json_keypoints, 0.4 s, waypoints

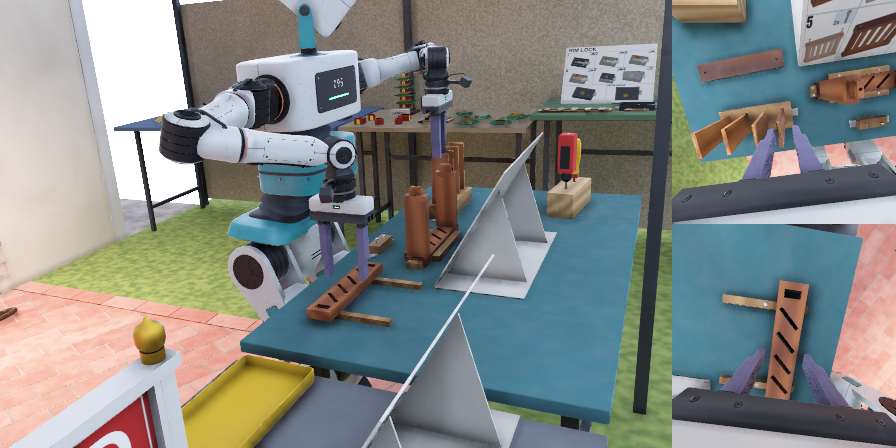R 317 -324 61, 0 0 -100, -100 -4 0, 70. L 311 262 192, 0 0 -100, 4 -100 0, 32. Base. Camera 942 -1405 577, -48 82 -31, 87 49 -8
{"right": {"points": [316.9, -323.6, 181.0, 361.3, -322.0, 60.8, 271.8, -325.5, 61.1]}, "left": {"points": [310.8, 262.5, 312.4, 312.0, 236.5, 192.5, 309.7, 288.0, 192.3]}, "base": [0.0, 0.0, 0.000]}

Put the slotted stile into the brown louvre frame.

{"right": {"points": [317.0, -323.9, 147.1, 361.4, -321.9, 27.0, 271.8, -326.2, 27.3]}, "left": {"points": [310.8, 262.5, 312.6, 312.1, 236.4, 192.7, 309.8, 288.0, 192.6]}, "base": [-0.2, 0.0, 0.000]}
